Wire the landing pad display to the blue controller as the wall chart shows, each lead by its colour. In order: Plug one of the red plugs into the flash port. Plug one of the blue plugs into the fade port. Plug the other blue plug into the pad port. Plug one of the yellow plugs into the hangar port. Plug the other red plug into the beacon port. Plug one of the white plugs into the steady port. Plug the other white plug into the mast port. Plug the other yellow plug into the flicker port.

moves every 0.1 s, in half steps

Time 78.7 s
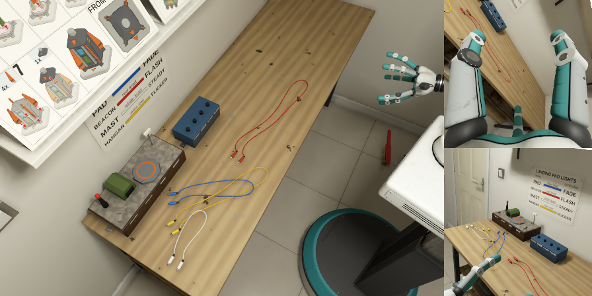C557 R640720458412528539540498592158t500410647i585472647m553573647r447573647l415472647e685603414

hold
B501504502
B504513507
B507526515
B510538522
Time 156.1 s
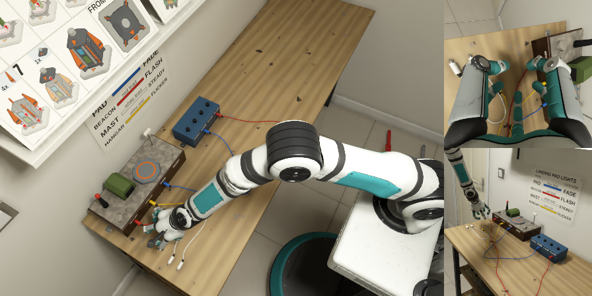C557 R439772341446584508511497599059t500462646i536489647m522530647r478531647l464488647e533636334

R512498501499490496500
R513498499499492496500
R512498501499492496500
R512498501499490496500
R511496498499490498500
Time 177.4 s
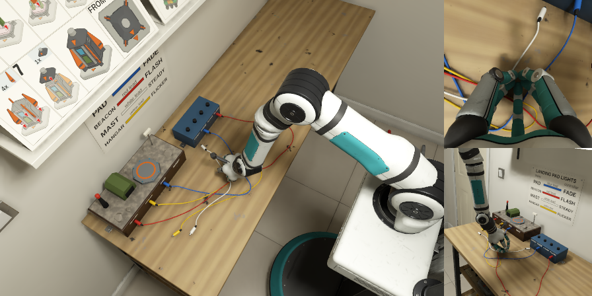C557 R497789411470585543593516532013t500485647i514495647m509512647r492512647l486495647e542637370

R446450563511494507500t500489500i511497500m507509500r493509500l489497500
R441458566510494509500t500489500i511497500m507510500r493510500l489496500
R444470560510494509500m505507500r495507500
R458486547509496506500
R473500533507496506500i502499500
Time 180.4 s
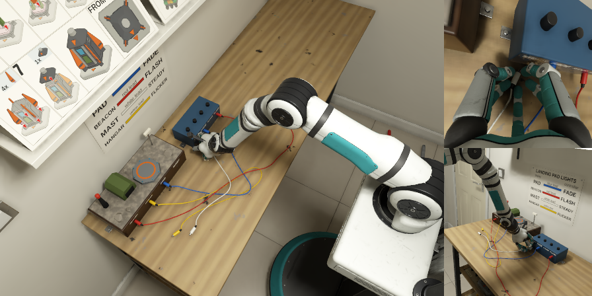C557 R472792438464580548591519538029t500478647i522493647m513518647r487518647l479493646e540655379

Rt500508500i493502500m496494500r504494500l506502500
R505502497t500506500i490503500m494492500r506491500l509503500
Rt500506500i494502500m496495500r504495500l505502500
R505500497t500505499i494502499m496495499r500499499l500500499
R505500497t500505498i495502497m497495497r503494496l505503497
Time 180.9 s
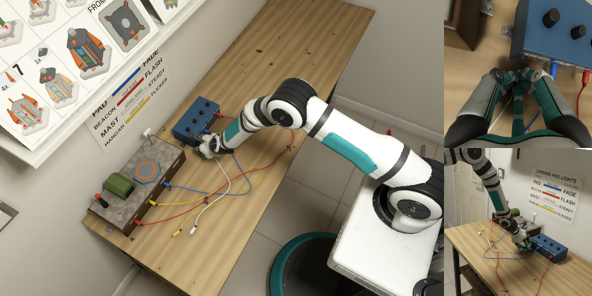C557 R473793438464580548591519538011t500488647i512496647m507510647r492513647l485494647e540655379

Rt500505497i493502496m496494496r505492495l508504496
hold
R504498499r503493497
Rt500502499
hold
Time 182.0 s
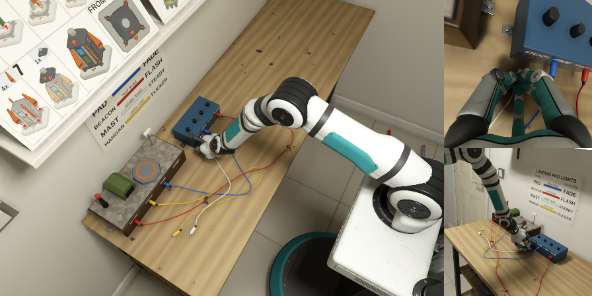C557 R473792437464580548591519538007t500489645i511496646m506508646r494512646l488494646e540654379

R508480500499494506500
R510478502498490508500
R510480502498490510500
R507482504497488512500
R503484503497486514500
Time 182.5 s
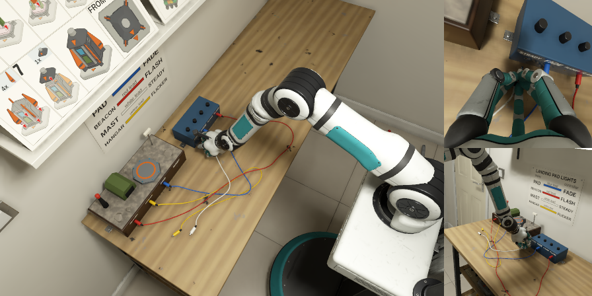C557 R475787438453577542585527546007t500489645i511496646m506508646r494512646l488494646e543649382

R505486505497488512500
R503490503498490510500
R504492501498492508500
R504494501499494504500
R502496500
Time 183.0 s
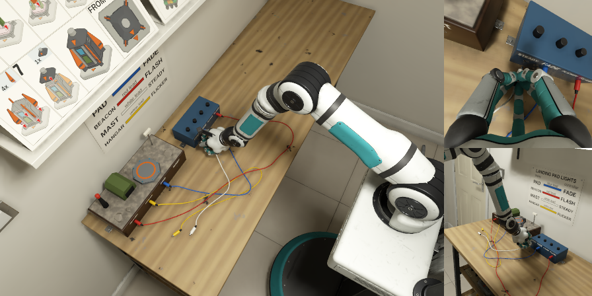C557 R475785438445575537579533552007t500489645i511496646m506508646r494512646l488494646e546648385

hold
R502498499500500502500
hold
R502498500
R502498500500498500500
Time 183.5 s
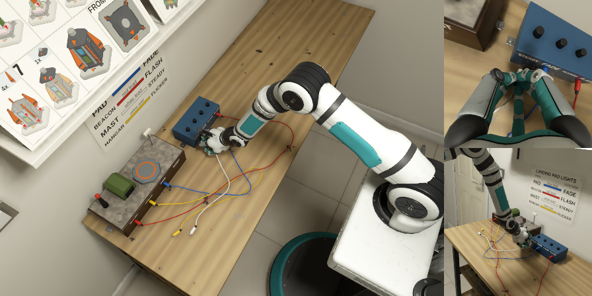C557 R475785438444574537579534552007t500489645i511496646m506508646r494512646l488494646e546648385

R503498505505488497500
R503498511509476496500
R503500515511470497500
R501500513511472498500
R498500510506482499500
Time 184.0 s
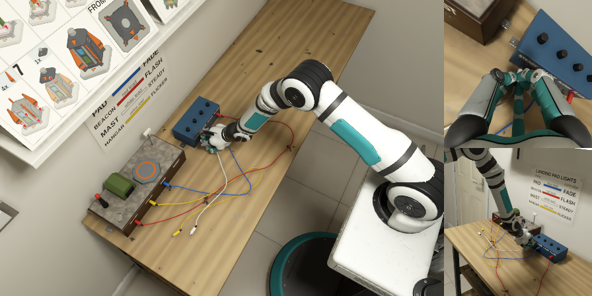C557 R475785440440573531568527568007t500489645i511496646m506508646r494512646l488494646e549649389

R492498508
R490496506502500500500
R493496504503502505500
R495498503505502512500
R498498501508502516500
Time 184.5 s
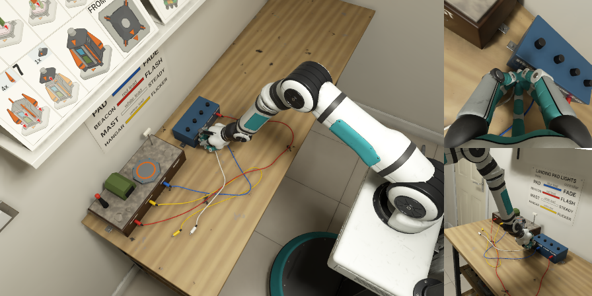C557 R473785442436569532565528571007t500489645i511496646m506508645r494511646l488494646e549651389

R500500500510502519500
R500500500512502519500
R500500502514502520500
R500500502512504519500
R500502502512504519500
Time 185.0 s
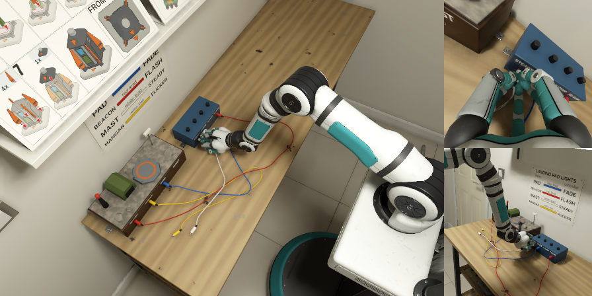C557 R473786442427556540562530572007t500489645i511496646m506508645r494511646l488494646e548657390

R500500502512502519500
Rl505504497
R498496501502500507500
R498496501
hold
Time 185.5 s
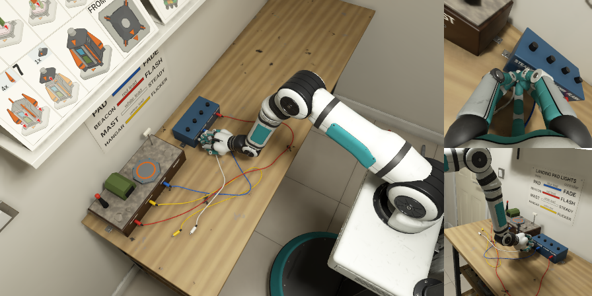C557 R473786442423547542560532573007t500489645i511496646m506508645r494511646l487494646e547661391

hold
R497498503t500504498i494502496m496495496r504492495l507505496
R495500505t500506497i491503495m494492495r506489494l510506494
R493500504i490503495m494492495r506489494l511506494
R490496506t500506497i491503495m494492495r506489494
R487494509i491503494r506489493
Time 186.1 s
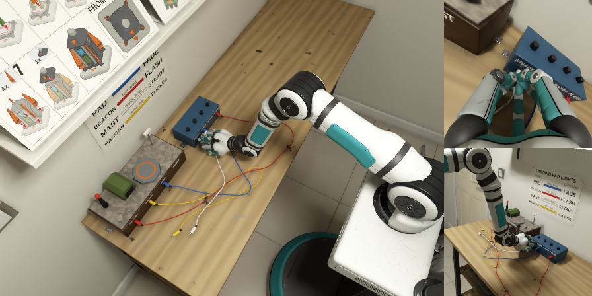C557 R473787442423547542560532573005t500490645i510497645m505508645r494511646l488494646e547661391

R485494511
R483494510t500503499i494502497m497495497r504492496l507505497
R483494512i495502497m497496497
hold
Ri494502497
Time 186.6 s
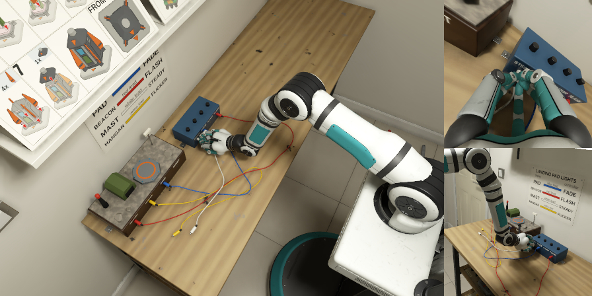C557 R471787442423548542560532573005t500490646i510496646m506508645r494511646l488493646e547662391

Rl507505496
hold
R490496508
R497496503t500496500i501500499m501502500r499499499l500503499
R504496499t500483501i515495501m510514501r491511501l486498501
R509496496t500471503i523493501m514520501r485518501l478495501
R512498495t500478500i522493501m514519501r485519500l477495500
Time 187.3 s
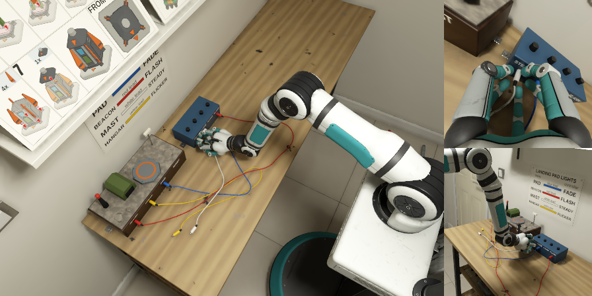C557 R472786442423547543560532573041t500468648i525492646m515521646r484522647l474491647e547661391

R512494495r491512500l486496500
R514494495r496505500
R516492494500500498500t500499500
R517486490499498496500
R519474480499490494500
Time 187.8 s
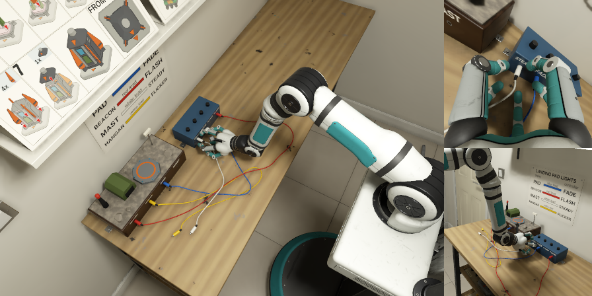C557 R475785440423548542560532573059t500462647i535489647m522530647r478530647l464488646e548658391

R522460468502478492500
R523450440503462486500
R518446410504450483500
R510454391507444481500
R504464384507442481500
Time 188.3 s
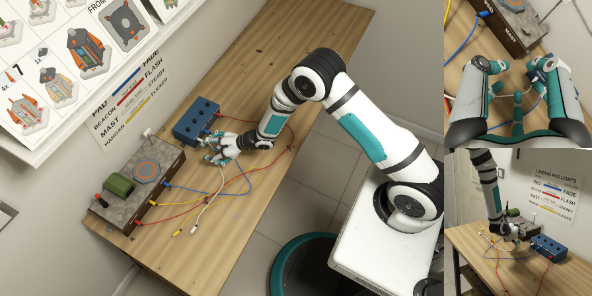C557 R480772418420559512529521593059t500462647i535488647m522530647r478530647l464488646e553641388

R496474382505440481500
R490482380505440479500
R488488380505442479500
R486494379505442481500
R484502381505440479500
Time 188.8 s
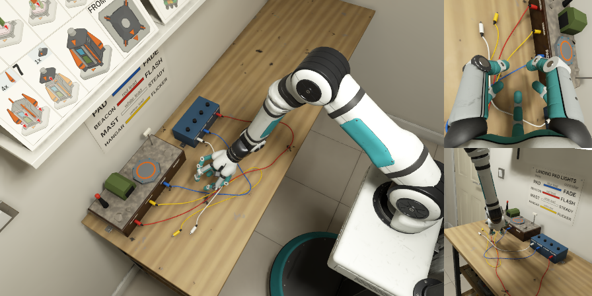C557 R477770384436573476480514597059t500462647i535488647m522530647r478530647l464488646e551631377

R481510384505438479500
R480518396505442481500
R482526413507448481500
R488530439506458485500
R492530465502470490500
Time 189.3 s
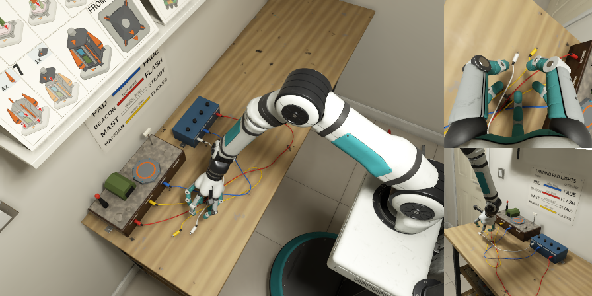C557 R472776362463583458443516581059t500462647i535488647m522530647r478530647l464488646e541635367

R499518485499484496500
hold
R502496500500500500500
R502498500
hold
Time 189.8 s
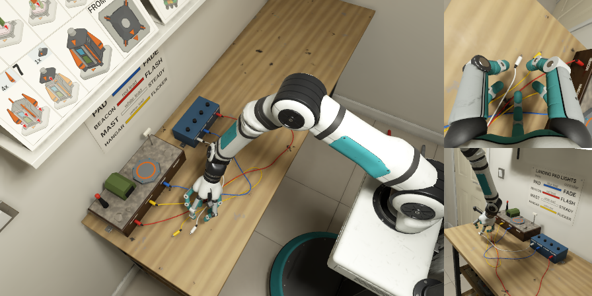C557 R472778360468584455438517576059t500462647i535488647m522530647r478530647l464488646e539638366

R502500500t500502500i498501500m499499500r501499500l501500500
R496506491t500505500i495502500m497496500r503496500l505502500
R488516481t500508500i492503500m495493500r505493500l508503500
R485520478t500510500i490503500m494491500r506491500l510503500
R485522478500498502500t500505500i495501500m497496500r503496500l509503500
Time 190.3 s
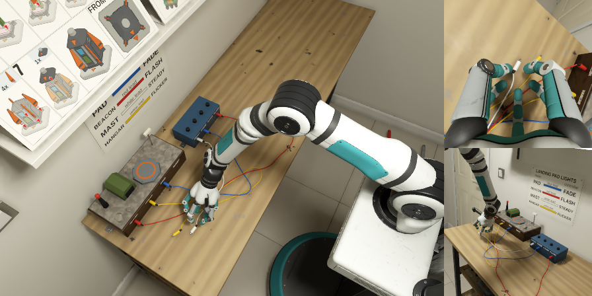C557 R470781357468584455438517576044t500470647i528491647m518524647r482524647l471491647e537641364

R488522481t500505500i495502500m497496500r503496500l505501500
R490524481498498501500t500501499i498501499m499499499r501498499l501500499
R490526481t500505498i493502497m496494497r504494497l505502497
R492528484t500501500i498500500m499499500r501499500l501501500
R495524488i499500500m499499500r501499500l501500500
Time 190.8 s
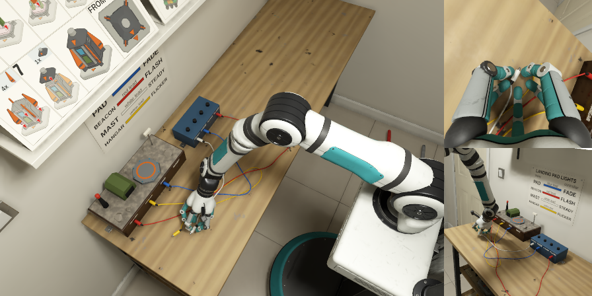C557 R466789351469583454436518575031t500476645i521493645m514519645r486519645l478493645e533648362

R496520493500500502500t500502499i496501499m498497499r502497499l503501499
R499514496t500504499i495502498m497496498r503496498l505501498
R500510498t500499501i501500501m501501501r499501501l498500501
R500504498t500501500i499501500m499499500r501499500l501500500
Rt500498501i504499502m502503502r498503502l497499502
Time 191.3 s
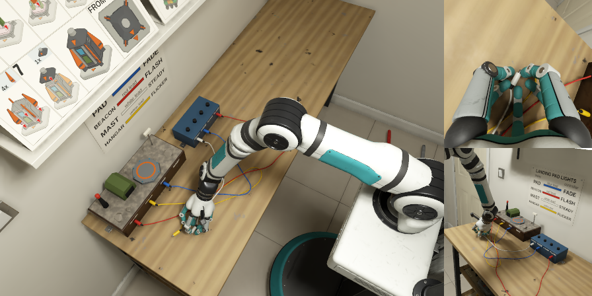C557 R465793350468583454436517575028t500477646i520494646m513517645r487517645l479493645e532652362

hold
hold
hold
hold
hold
R503502503t500503500i496501500m498497500r501498500l502501500
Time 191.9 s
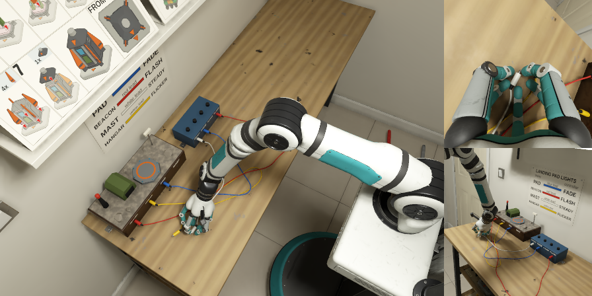C557 R465793350468583454436517575031t500476646i523493647m514519647r487519646l478493646e532652362

R505504503t500507500i493502500m496494500r504495500l506502500
R505506505t500510500i490503500m494492500r505493501l508503501
R505506503t500510500i494502500r505492501l509504501
R505506503t500505500i494502499m496495499r498500500l497501500
R505506503t500501499r500497499l501502499
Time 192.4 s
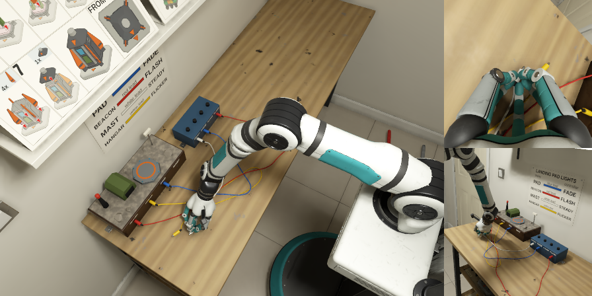C557 R465794351468583454436517575011t500487647i513496647m508511647r494512646l487493646e532653363

R503506503t500504497i492503496m495494496r502493497l505504497
R505506503
Rm496495497
R506506501
R506508501
hold
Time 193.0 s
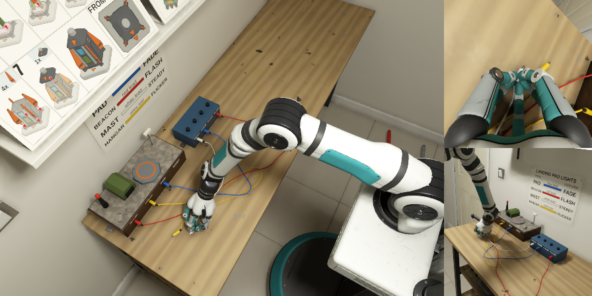C557 R466795352468582453436517575007t500488645i512496646m508509646r495511646l489493645e532654363

hold
hold
R506502501
R506494501
R504484501
R502472500
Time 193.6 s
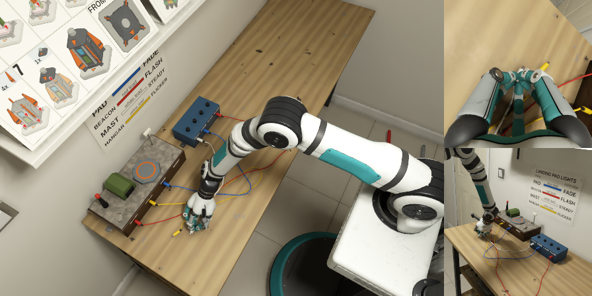C557 R466793352468583454436517575007t500488645i511496646m507509646r494511646l489494646e532652363

R502466500t500503499
R504464501
R504468501r502494497
R502472500
R502484500
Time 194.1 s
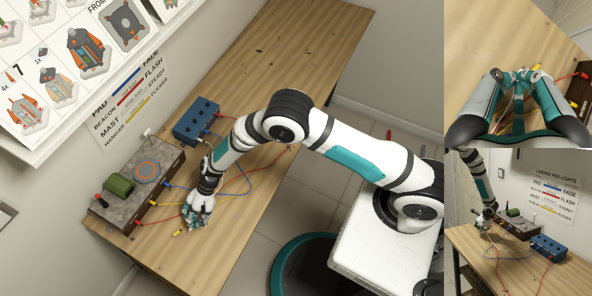C557 R466785352468583454436517575007t500488646i511496646m507509646r494511646l488494646e534645362

R502492500
hold
hold
R503484505498510500500
R503470511494524499500
R502462525490538500500
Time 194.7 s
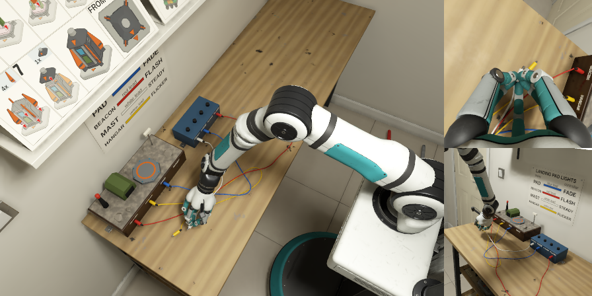C557 R466783352466582455441518578007t500488646i511496646m507509646r494511646l488494646e536642362

R503464540488548499500
R501470548488554499500
R499478553488554499500
R499482555488554499500
R498488557488554499500
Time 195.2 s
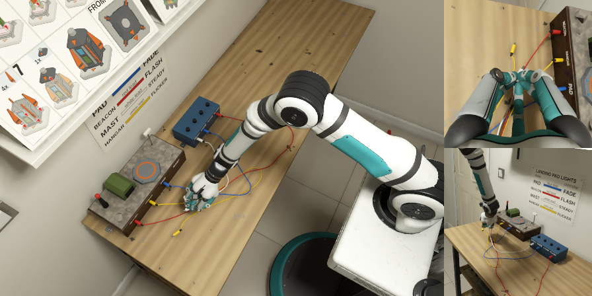C557 R465775366446578468487530595007t500488646i511496646m507509646r494511646l488494646e541635366

R496492559490554500500
R497496561490554500500
R495498563488554499500
R493502562488556499500
R492508560488556499500
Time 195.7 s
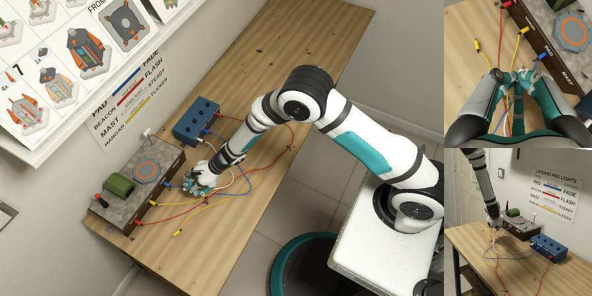C557 R463774383436576490535540585007t500488646i511496646m507509646r494511646l488494646e542635369

R490510559490554498500
R487514561490554498500
R484522558490554500500
R481528551490550500500
R481530543490544500500
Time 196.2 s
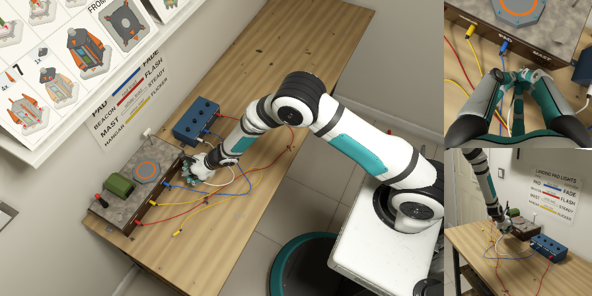C557 R459780399438578513571547553007t500488646i511496646m507509646r494511646l488494646e539641369

R482530531494534501500
R485526519496524499500
R492514508498512500500
hold
hold
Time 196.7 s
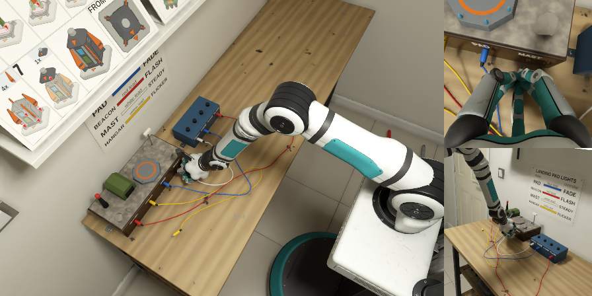C557 R455786404442579521579549537007t500488646i511496646m507509646r494511646l488494646e536647369

hold
hold
R502498507505488495500
R503496513510474492500
R503496515513470491500
